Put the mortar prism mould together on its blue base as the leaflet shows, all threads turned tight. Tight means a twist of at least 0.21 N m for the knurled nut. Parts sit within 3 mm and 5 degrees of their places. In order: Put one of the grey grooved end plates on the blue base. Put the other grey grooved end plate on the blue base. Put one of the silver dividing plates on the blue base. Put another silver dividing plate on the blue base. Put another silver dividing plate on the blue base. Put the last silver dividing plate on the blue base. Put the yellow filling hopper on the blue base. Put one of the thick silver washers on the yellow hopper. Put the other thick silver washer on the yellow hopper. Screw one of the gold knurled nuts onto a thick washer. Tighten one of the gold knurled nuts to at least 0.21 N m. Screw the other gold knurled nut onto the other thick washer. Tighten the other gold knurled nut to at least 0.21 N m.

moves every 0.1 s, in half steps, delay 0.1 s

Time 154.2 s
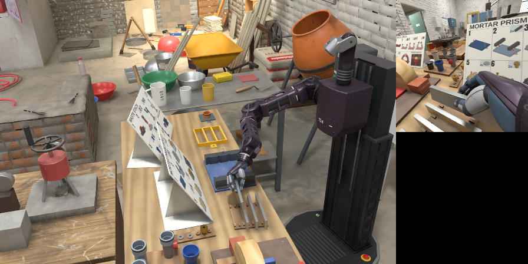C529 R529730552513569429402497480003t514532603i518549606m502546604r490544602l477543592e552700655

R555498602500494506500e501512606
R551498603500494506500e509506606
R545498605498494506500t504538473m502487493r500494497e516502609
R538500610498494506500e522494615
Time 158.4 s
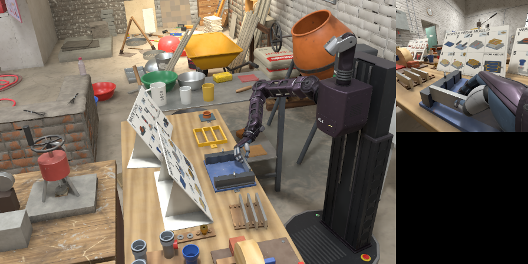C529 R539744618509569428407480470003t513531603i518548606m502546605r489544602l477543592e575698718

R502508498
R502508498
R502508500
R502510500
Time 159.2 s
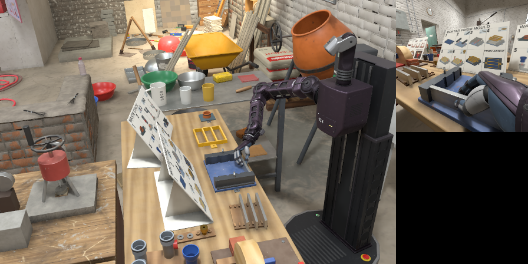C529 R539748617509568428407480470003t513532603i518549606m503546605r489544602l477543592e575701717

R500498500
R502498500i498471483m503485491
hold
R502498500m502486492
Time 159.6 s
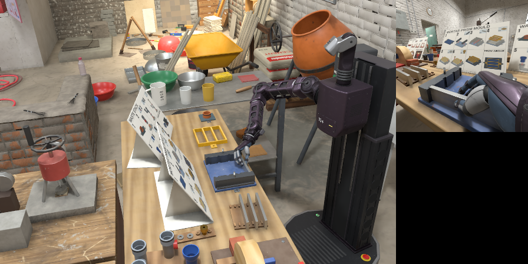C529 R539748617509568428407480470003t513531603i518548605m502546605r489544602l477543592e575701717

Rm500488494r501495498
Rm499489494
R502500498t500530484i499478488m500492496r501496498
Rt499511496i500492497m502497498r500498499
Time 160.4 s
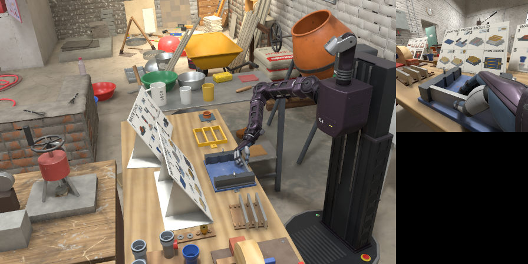C529 R540748618509568428407480470009t513529604i517552606m505549605r489546602l477545592e575701717

Rt499496501r500508500l500510500
Ri500501500m499503500
R502498498r501501500
R502484498t500501500m499500500
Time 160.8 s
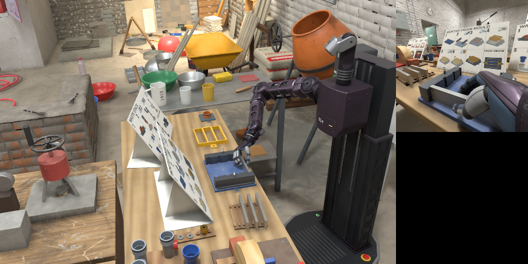C529 R540748618509568428407480470018t512524604i517555605m505554605r489555602l477556592e575701717

R502466498i500499500
R503444492
R507434479500500498500
R513444449500502496500
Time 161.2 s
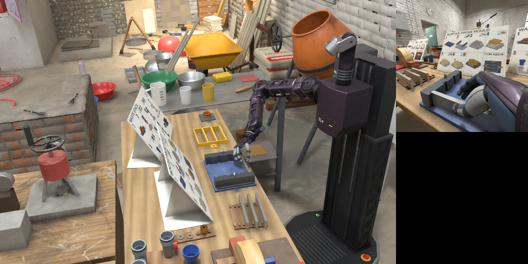C529 R540740617509568428407480470017t512525604i517554605m504554605r490555602l477556592e574696717

R523466420502504494500
R529484398502504494500e446534421
R529494394502504494500e448538407
R521498390502504494500e451538397
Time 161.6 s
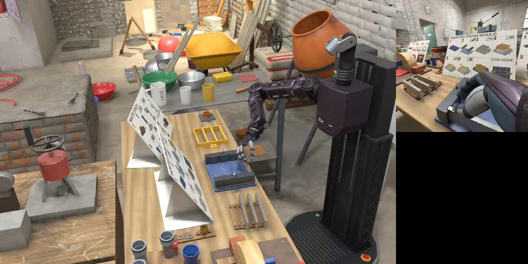C529 R544734603510568428406484472017t512525604i517554605m504554605r490555602l477556592e567700708

R513500391501506492500e458536391
R500498390502506494500e464526386
R492500390502506494500
R481498393502506494500
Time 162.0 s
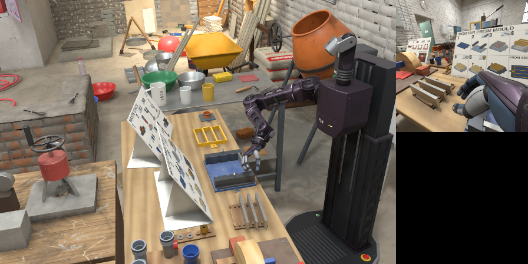C529 R546734582511569428404489475017t512525604i517554605m504554605r490555602l477556592e558707686

R473500396501506492500
R463498398502504494500e489490397
R459498401502504494500
R460498409502506494500
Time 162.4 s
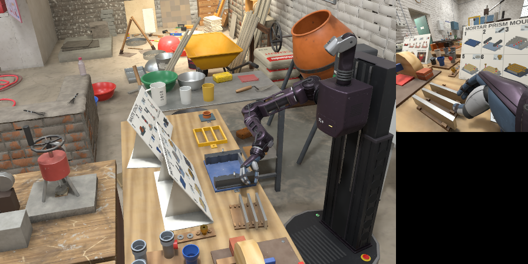C529 R540734558512569429403495478017t512525604i517554605m504554605r490555602l477556592e555707659

R464500418502506494500
R469502432
R474506444500502498500
R481516463500502498500
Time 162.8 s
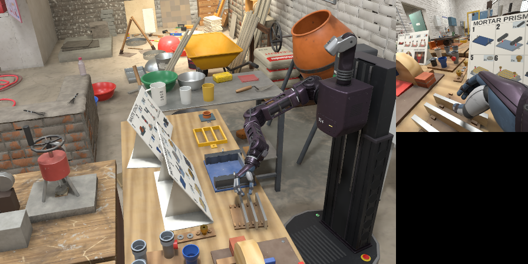C529 R534734543513569429402499480017t512525604i517554605m504554605r490555602l477556592e556705647

R491522481
R498518494500502500500e503502492
hold
hold
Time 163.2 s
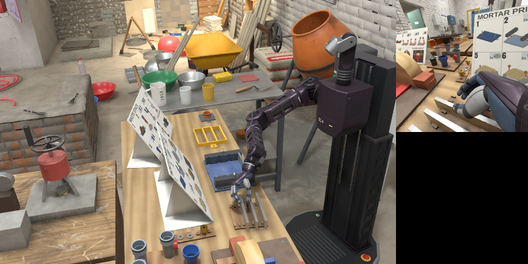C529 R531738538514569429402500481017t512525604i517554605m504554605r490555602l477556592e558706641

R502498500
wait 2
R502514500
R502530498
R502542498
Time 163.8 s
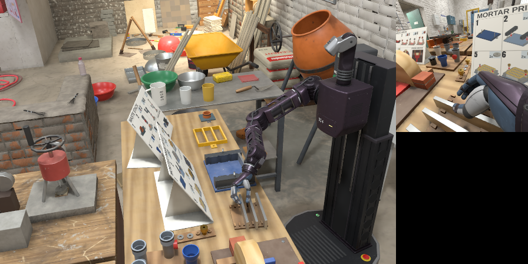C529 R531740538513569429402500482017t512525604i517554605m504554605r490555602l477556592e558706641

R502542500
R502534500
R502526500
R502514500
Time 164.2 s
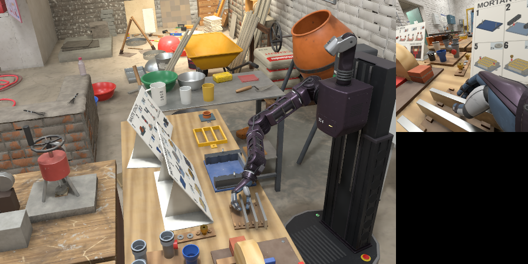C529 R531747538513569429402500482017t512525604i517554605m504554605r490555602l477556592e560710640

hold
hold
Rt500505500i500495500m500495500r500495500l500494500
hold
Ri500494500m500495500r500495500l500494500
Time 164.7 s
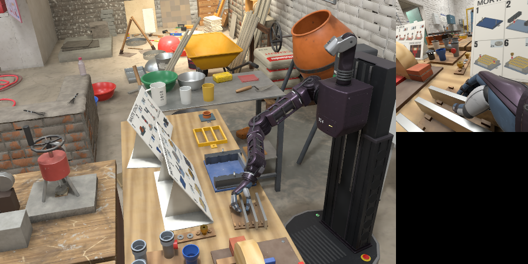C529 R531749538513569429402500482015t512526604i517553606m504553605r490553602l477555592e561711639

Rt500504500i500494500m500495500r500495500l500494499
Rt500499500i500499500m500495500r500495500l500494500
Rt501508498i500494498m500498499r500494500l500495500
Rt503527488i499485493m500494496
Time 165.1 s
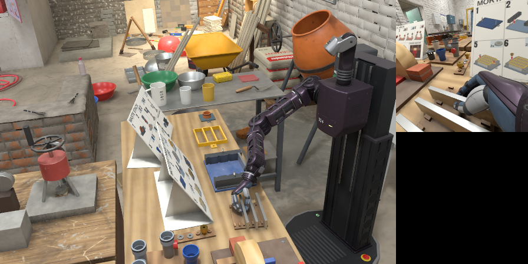C529 R530749538513569429402500482008t512528605i518548606m503547606r490546602l477546592e561711640

Rt506541475i499477488m501490494r501494497
R504496500t507543469i498475486m501488493r501492496l501498499
R502482500i499474485m501487493l501497499
R502462500t507542470i499473485r501493497
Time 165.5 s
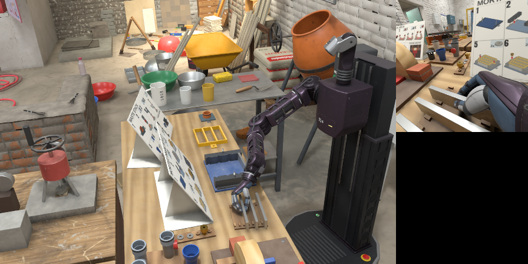C529 R530749538513569429402500482003t513531604i517548606m505547605r489545602l477544592e561711640

R504432502i498473485e479462509
R507416512500500502500
R512406535500498504500
R520416563500496504500
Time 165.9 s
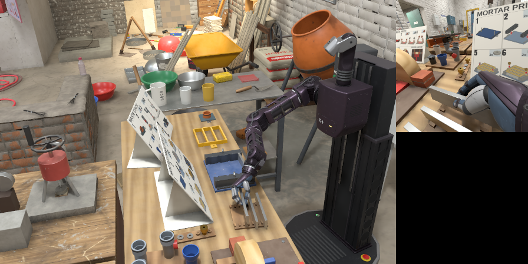C529 R531736539513570429402499482003t514531604i518548606m508547605r489544602l477542592e556704644

R528442588498496504500
R533470602498496504500e485494605
R534490610498494506500e496500613
R530496612498494506500e504500618
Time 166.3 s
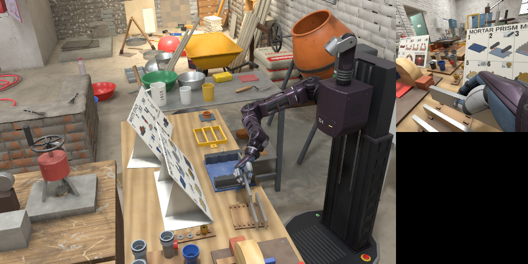C529 R536726557512569429402496479003t515531604i518548606m508547605r489544602l477542591e553702664

R522498615498494506500t505542470m497486492r501494497l502499499e512498621
R512498615498494506500e520490623
R498498614498494506500m499488493r501494497e528482622
R484498615498494506500i498472484m502491496l499500500e534468618
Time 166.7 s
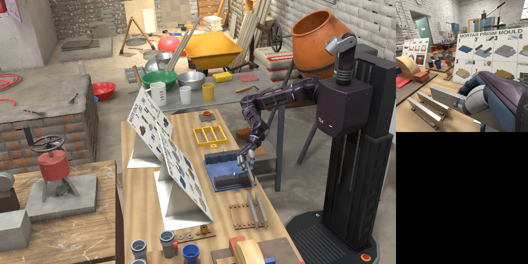C529 R540726577512569429403492476003t515531604i517548606m502545604r490543602l479542591e555702682

R472498612498494506500e540462612
R461496607498494506500t503541471m499489494e543458599
R461500599498496504500e544462583
R462504587498496504500m502490495e541468567
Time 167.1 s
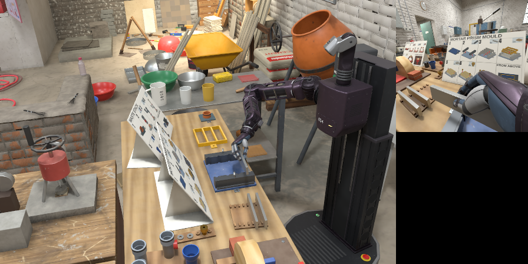C529 R534727599512569428405488472003t515532604i518548606m502546605r490543602l478542591e562695704

R471520568498496504500e531482544
R481534547e522498527
R492540525500500502500e513512511
R499532508e504514500
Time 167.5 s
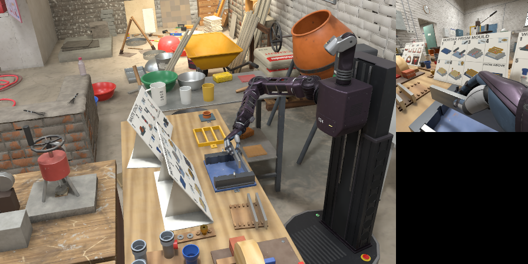C529 R527732615512568428406485470003t515531604i518548606m504546605r490543602l478542591e569692714

R502518500
R502504500
hold
hold
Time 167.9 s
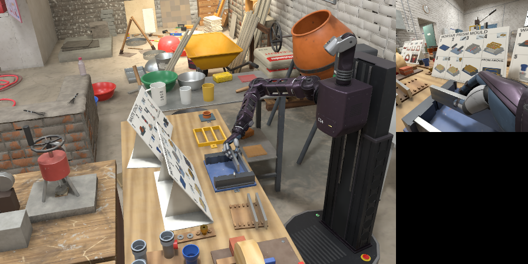C529 R527736615512568428406485470003t515531604i518548606m504546605r490543602l478542591e569694714

Rt502541471m500489494
hold
hold
R502496500504498504500m503491495
R502494500511494507500
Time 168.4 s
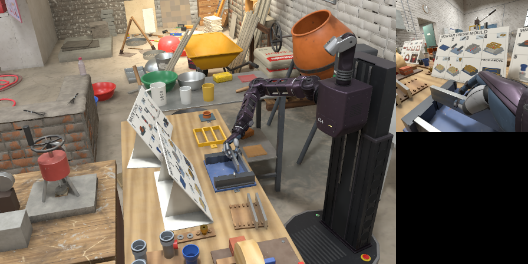C529 R527736615512568428406485470003t514531604i517548606m501545605r490543602l478542591e569693714

R502496500513494507500
R504500498
R504506498
R502506498502500502500
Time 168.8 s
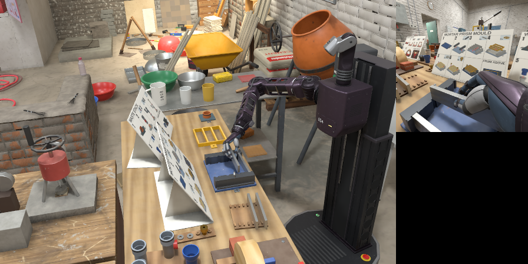C529 R527736615511573433407483466003t514531604i518548606m502546605r490543602l478542591e568692713

R502506498
R504506494t502541471i498471483m502490494
R504504494498500500500
R504502498494500498500
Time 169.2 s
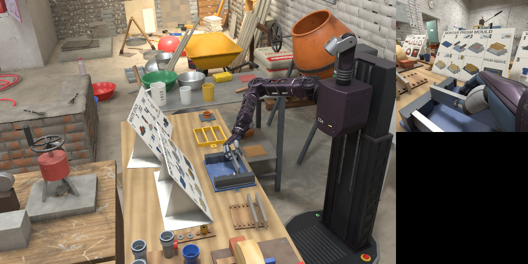C529 R527738615510574433407483466003t514531604i517548606m503546605r489543602l478542591e568694712

R504502500494500498500
R502504500496500498500
R502504500496500500500
R502506502494500498500t501541472
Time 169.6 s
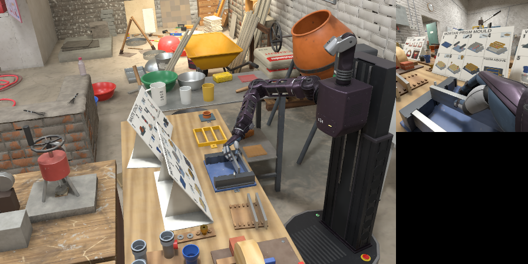C529 R527739615511571431407483467003t514531604i517548606m503546605r489543602l478542591e569695713

R502506502
R502508502
R502508500
R502508500
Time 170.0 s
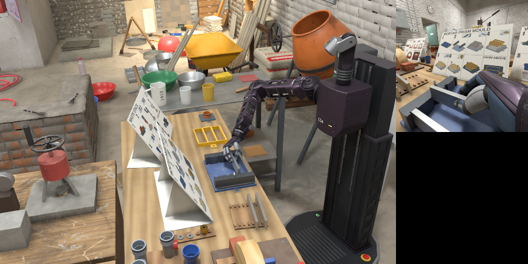C529 R527741615512570429407482467003t513531604i517548606m503546605r489543602l478542591e569696713

R502508500
R502508500
R502508500
R502508500
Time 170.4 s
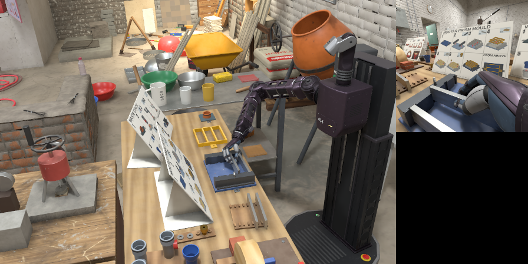C529 R527743615512570429407482467003t513531604i517548606m503546605r489543602l478542591e570698712

R502508500
R502508500
R502508500
R502508500
